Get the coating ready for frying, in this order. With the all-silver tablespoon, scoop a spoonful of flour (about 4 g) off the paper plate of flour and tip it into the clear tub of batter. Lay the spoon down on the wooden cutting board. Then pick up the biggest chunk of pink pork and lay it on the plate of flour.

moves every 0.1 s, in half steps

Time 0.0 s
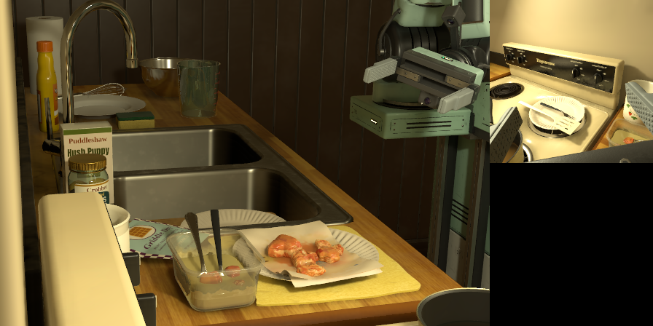C516 R555554527436507423424478561110e590470602

hold
R496502502495502489500
R487508505486506471492
R473514508475514444500
R462522513465520423495
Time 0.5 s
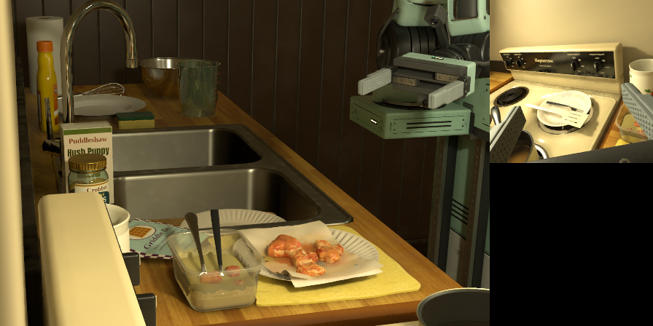C516 R552556528434515426426504567096e588470604

R455526516460526410500
R454528517456530405494
R454528515454536404500
R455528516455542406494
R454528517455548409500
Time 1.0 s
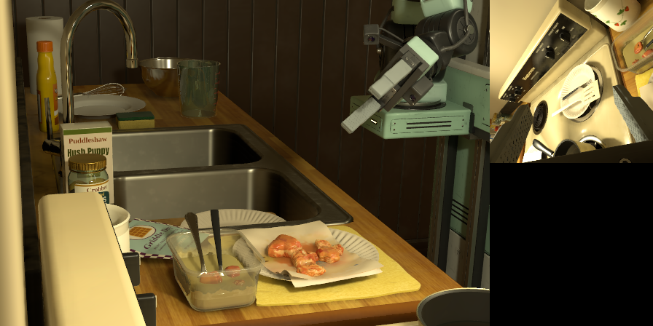C516 R540563531436540435479573565085e581466612

R456528518456552412495
R454526517458556416500
R454526517460562417494
R456526518460568420500
R456526518462572424495
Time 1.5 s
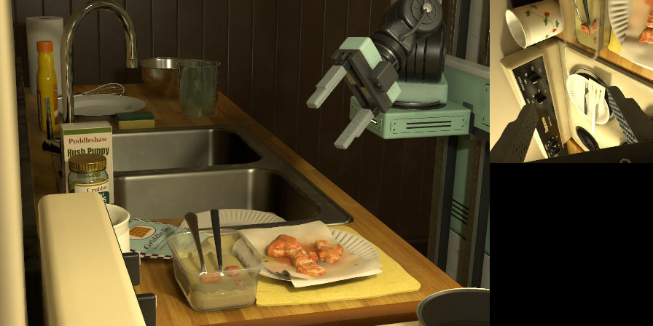C516 R529570536442563448561576525069e576465616

R456526518465576428500
R456526518468580430494
R459526518471582436500
R459524518472584442500
R460524519476586447495
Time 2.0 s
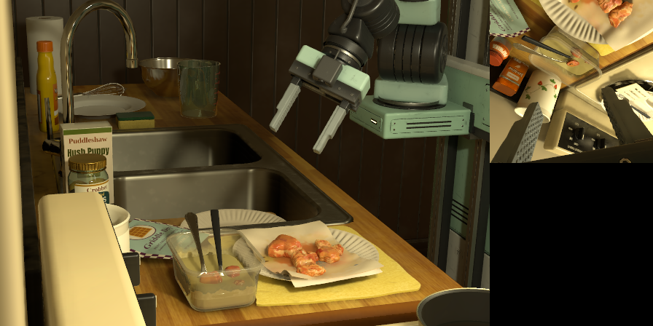C516 R518576540453581466584530455058e570466614

R460524519477590448500
R459526521480596450494
R459524521483600454500
R460524519485604458494
R460524519488604465500
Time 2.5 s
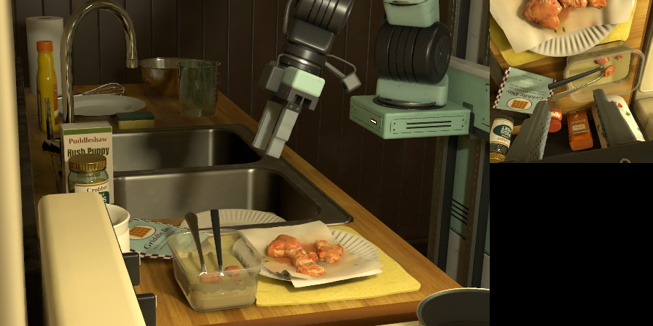C516 R509582544465592484534497406046e560470609

R459522521490606469495
R459522521494608474500
R458522520499610477494
R458522520502610482500
R459522518506606487496
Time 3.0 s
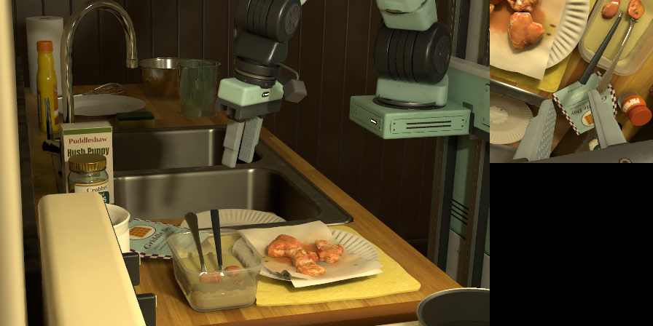C516 R497588550483598508437495423031e551478599

R455526513508604491500
R451536501508592496500
R444550483506572499500
R447556471504546501500
R455550470502524501500
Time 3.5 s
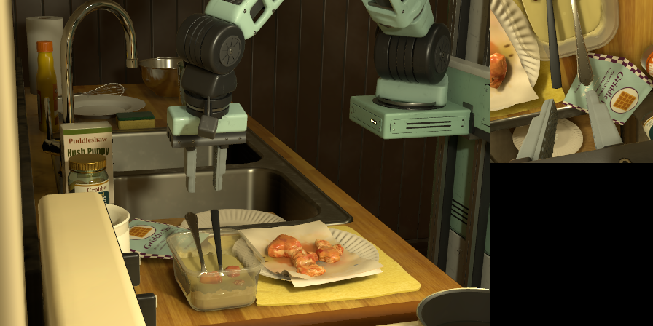C516 R484599547496598520403501474031e541493584

R471534478499512502497
R488516489499504502497
R498504496499500502497
R501498498499498502497
hold
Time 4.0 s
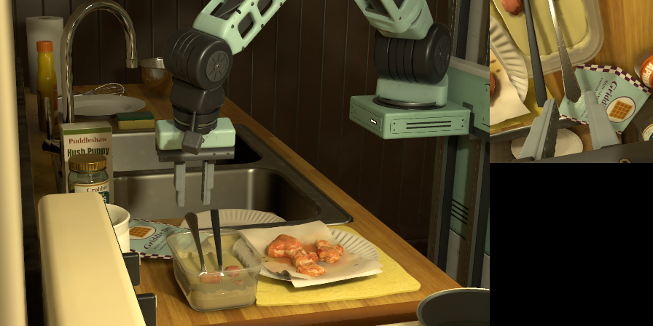C516 R481603545496598519403500477028e537498581

hold
hold
hold
hold
R503496502
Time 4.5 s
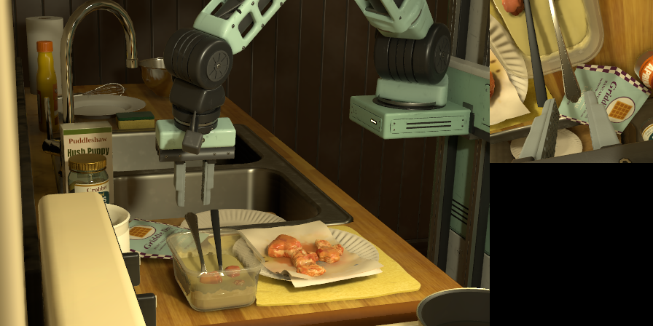C516 R481603545495598519403500477028e538498581

hold
hold
hold
R501510503
R499522504
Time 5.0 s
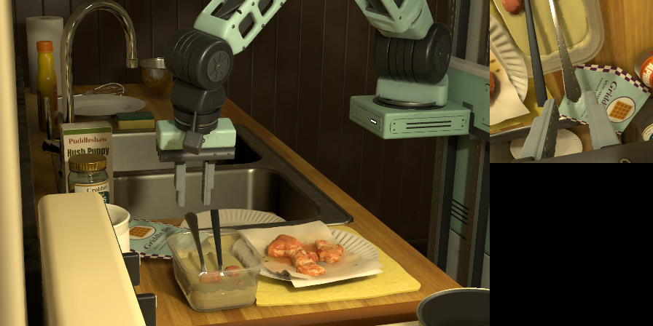C516 R481604545495598519403500477028e538498581

R498532506
R498532506
R500532507
R501528506500500500472
R501516503
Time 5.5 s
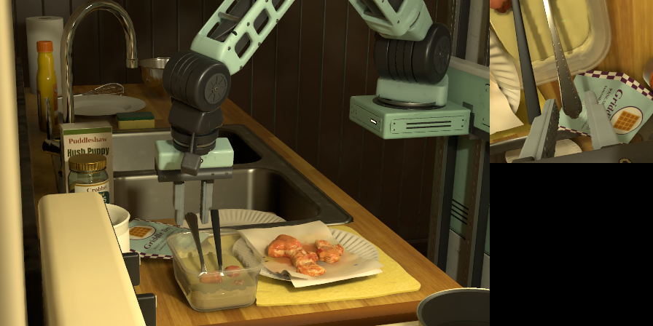C516 R481611546495598519403500477028e535502579

hold
hold
hold
hold
hold
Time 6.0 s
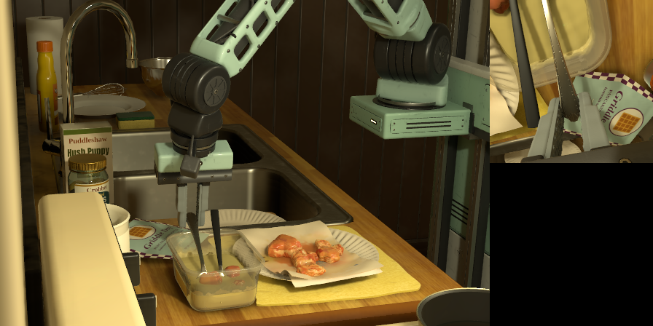C516 R481612546495598519403500477017e535502579

Re482498516
Re464496531
Re455496542
R502498501e455500542
Re455504542
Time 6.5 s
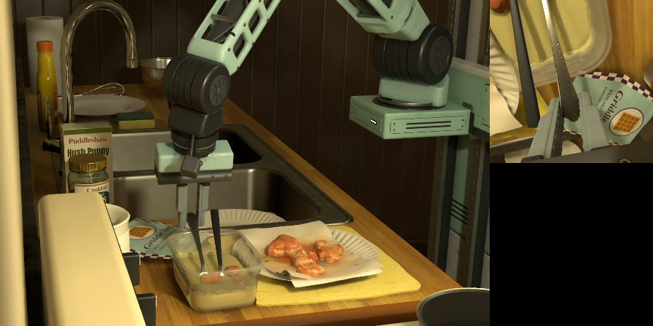C516 R481612546495598519403500477017e528502586

Re452508542
Re452510542
Re449516543
Re452520542
Re452524542
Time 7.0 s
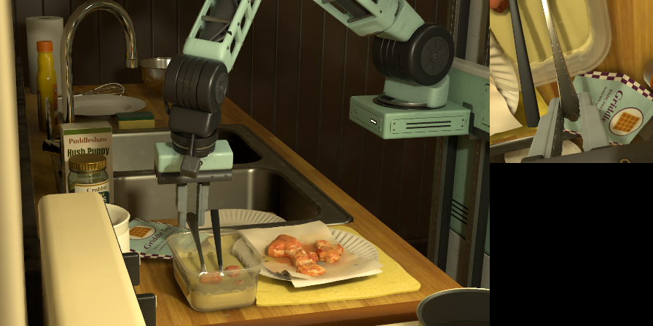C516 R481612546495598519403500477017e516505596

Re452528542
Re452534542
Re452540542
Re452546542
Re451552539
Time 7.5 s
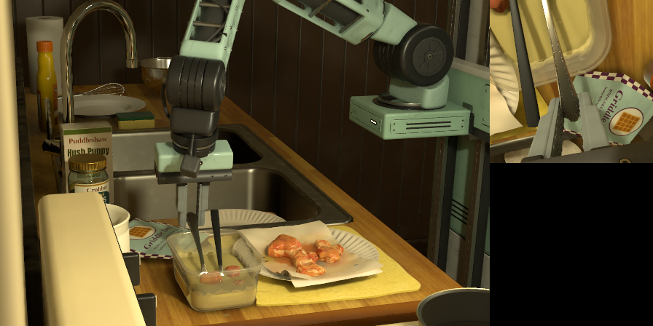C516 R481612546495598519403500477017e505513607

Re453558541
Re456564536
Re459570535
Re463574530
Re466580528
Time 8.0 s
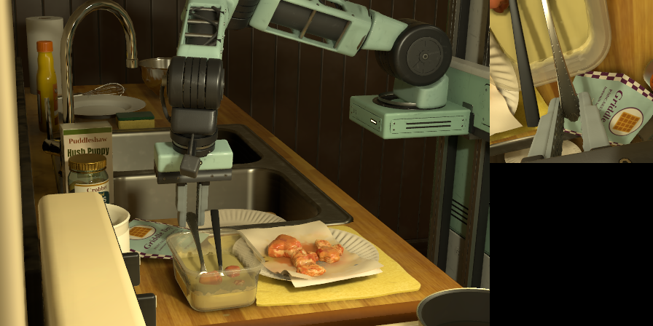C516 R481612546496598519403500477017e494529616

Re471584524
R503498499e478584519
R501492498503498507500e489550505
R501486498506494516500e501508496
R502476497508488527500e510472482
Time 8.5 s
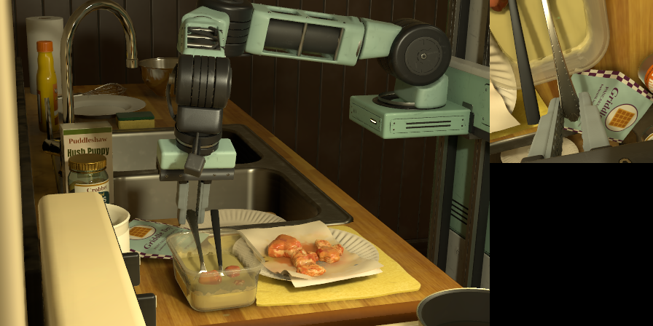C516 R480610546489597521404494474017e490543619

R499468497510482536500e512464479
R499462497513480541500e505508479
R501458496512480542500e498542482
R499464494510478543500e499530487
R497468493505474542500e503496492
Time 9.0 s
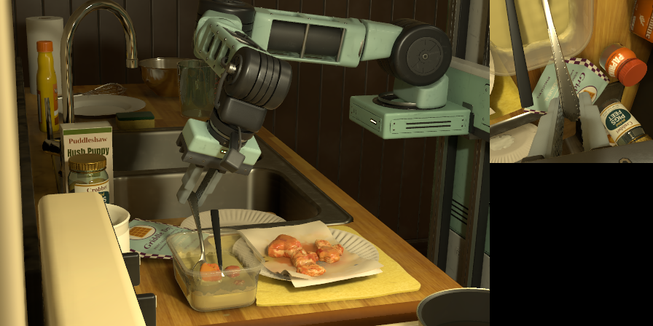C516 R480602545453585524416466457017e491544614

R498474492505470539500
R498476492505468539500
R500476493505468539500
R500474493505470539500e507472497
R501474491503470538500e508476496
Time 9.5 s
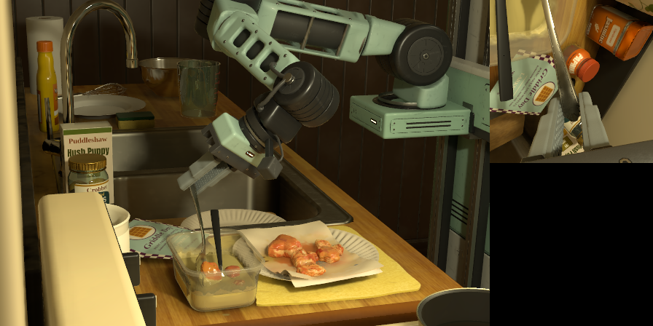C516 R479596543423563511446445437017e493537613

R501474491503470538500e508476496
R503474492503472538500e507476497
R503474492505474535500e507482493
R503468495502482526500
R502460497500488514500
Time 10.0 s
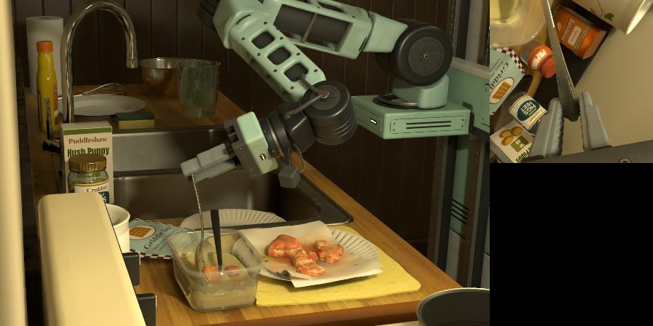C516 R479589541408540494477436427017e495531612

R502456501
R501456503498498503500
R503470502497500501500
R502486501
R503496499
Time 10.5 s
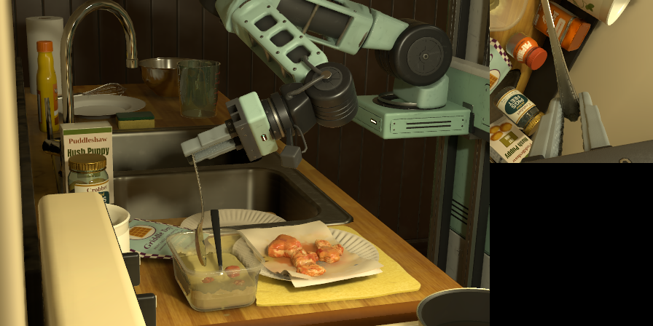C516 R479583542408539492479434428017e496526615

hold
hold
hold
hold
hold
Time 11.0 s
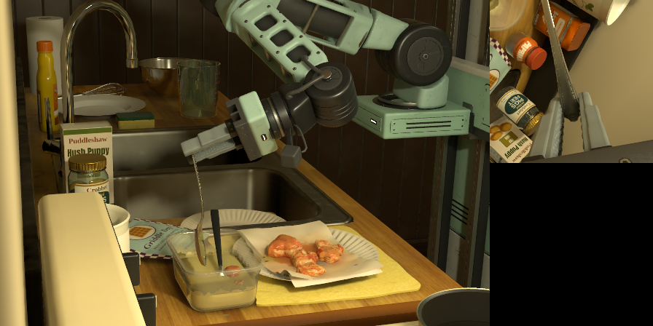C516 R479582542408539492479434428017e496526615

hold
hold
hold
hold
hold
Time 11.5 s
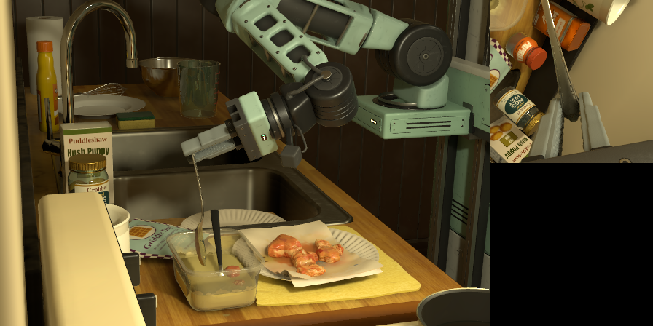C516 R479583542408539492479434428017e496526615

hold
hold
hold
hold
hold
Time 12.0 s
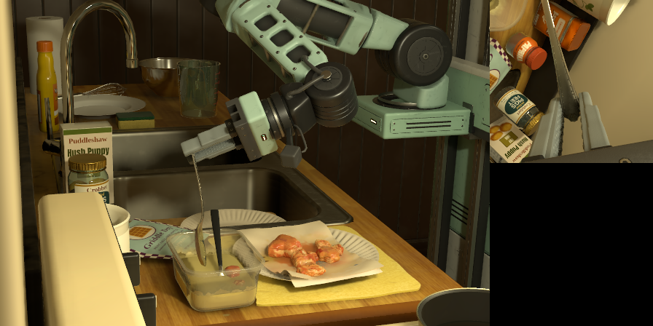C516 R479583542408539492479434428017e496526615

hold
hold
hold
R500498507497504493500
R499496516493510486500
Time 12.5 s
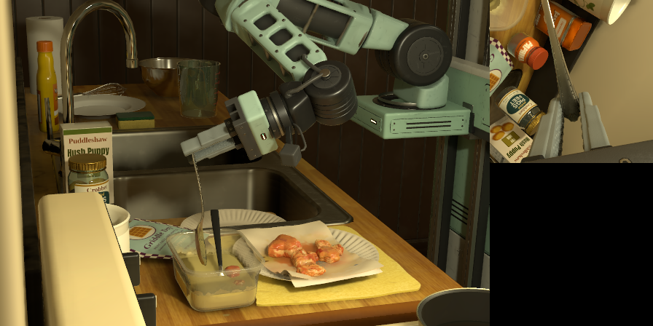C516 R479582542409541493476434429017e495526615

R496496527488518475500
R496496534483524464500e482518548
R495494543480530455500e474536562
R492494550479530449500e471552575
R483500571480524450500e474550599
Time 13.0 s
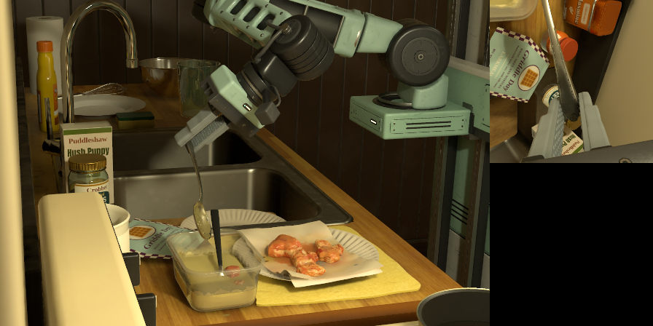C516 R477582552428569503440440447017e491532628

R473508593483516454500e480544629
R465516612485506458500e491540651
R462520619487500459500e503546662
R460522623487498459500e517552659
R459520624487498459500e529556650
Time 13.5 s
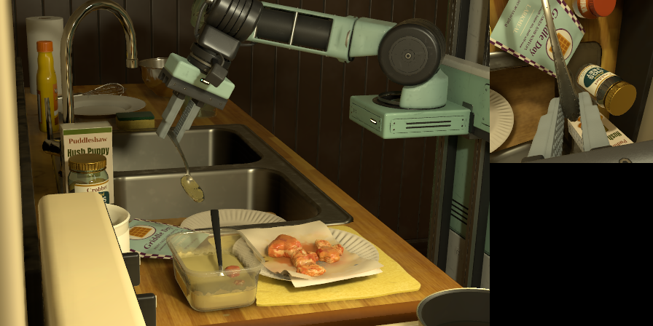C516 R468586580457590495420460456017e489543663

R459520620487498462500e536554631
R463516611489498466500e537546605
R473514586492500473500e532536577
R483508561494500481500e524522550
R491504530497500491500e511510522
